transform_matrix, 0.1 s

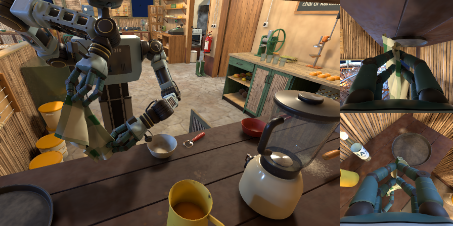R 543 -123 1190, 49 -50 -71, -72 -70 -1, 0, tips 19 -7 132, 19 8 132, -19 6 132, -19 -8 132. L 532 -60 992, 11 -89 -44, 99 12 1, 0, tips 19 5 132, 19 -9 132, -19 -6 133, -19 8 133. Camera 1038 -49 1400, -80 33 -50, 37 93 2
right matrix: 0.494 -0.718 0.491 0.543 -0.516 -0.696 -0.499 -0.123 0.700 -0.007 -0.714 1.190; gripper: 0.000; thumb: 0.019 -0.007 0.132; index: 0.019 0.008 0.132; middle: -0.019 0.006 0.132; ring: -0.019 -0.008 0.132
left matrix: -0.047 0.993 0.110 0.532 0.440 0.119 -0.890 -0.060 -0.897 0.007 -0.443 0.992; gripper: 0.000; thumb: 0.019 0.005 0.132; index: 0.019 -0.009 0.132; middle: -0.019 -0.006 0.133; ring: -0.019 0.008 0.133

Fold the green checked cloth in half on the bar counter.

right matrix: 0.457 -0.771 0.444 0.549 -0.623 -0.634 -0.458 -0.145 0.634 -0.067 -0.770 1.180; thumb: 0.019 0.026 0.108; index: 0.019 -0.036 0.093; middle: -0.019 -0.036 0.093; ring: -0.019 0.036 0.093
left matrix: -0.030 0.992 0.119 0.539 0.557 0.116 -0.822 -0.052 -0.830 0.041 -0.556 0.996; thumb: 0.018 -0.027 0.108; index: 0.019 0.035 0.095; middle: -0.019 0.040 0.091; ring: -0.019 -0.037 0.093
